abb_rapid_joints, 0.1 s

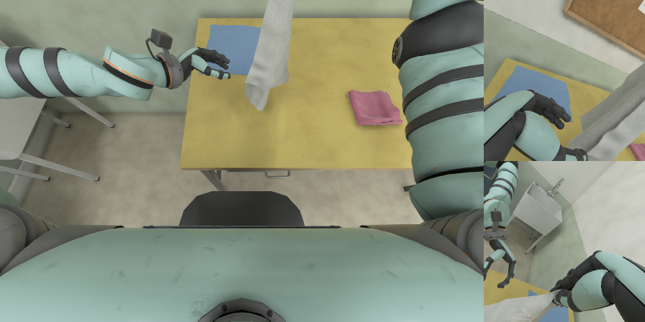R joints 88 31 -8 90 129 -138 52, 502 -67 1239, 6 12 -99, 43 89 13, 0, tips 11 38 104, 19 40 105, 3 40 106. L joints 80 72 -79 132 31 -35 167, 462 40 1026, 2 -93 -37, -97 -11 22, 40, tips 13 -13 104, 18 -66 105, 3 -66 105. Torso joints 229. Base. Head 0 63. Camera 126 1 1324, 32 0 -95, 0 -100 0
T_ROB_R: MoveAbsJ [87.9,30.5,-7.7,89.7,128.6,-138.0,52.3], vmax, fine, tool0;
T_ROB_R: g_MoveTo 0.0;
T_ROB_R: Set_thumb [11.4,38.1,104.0];
T_ROB_R: Set_index [18.7,40.0,104.8];
T_ROB_R: Set_middle [3.1,40.2,106.2];
T_ROB_L: MoveAbsJ [79.9,72.0,-78.8,132.1,31.4,-35.5,166.9], vmax, fine, tool0;
T_ROB_L: g_MoveTo 39.8;
T_ROB_L: Set_thumb [12.6,-13.4,104.4];
T_ROB_L: Set_index [18.0,-65.8,105.4];
T_ROB_L: Set_middle [3.3,-65.6,105.4];
Set_torso [228.8];
Set_base [0.0,0.0,0.0];
Set_head [-0.1,63.1];

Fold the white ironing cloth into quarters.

T_ROB_R: MoveAbsJ [87.7,30.5,-7.6,89.8,128.5,-137.9,52.2], vmax, fine, tool0;
T_ROB_R: Set_thumb [17.7,69.9,84.5];
T_ROB_R: Set_index [14.0,16.8,90.6];
T_ROB_R: Set_middle [5.2,26.5,97.4];
T_ROB_L: MoveAbsJ [75.0,66.3,-73.9,131.1,31.3,-40.8,166.1], vmax, fine, tool0;
T_ROB_L: Set_thumb [12.7,-13.1,104.4];
T_ROB_L: Set_index [18.0,-66.0,105.4];
T_ROB_L: Set_middle [3.4,-65.7,105.4];
Set_torso [229.8];
Set_head [-0.1,62.9];
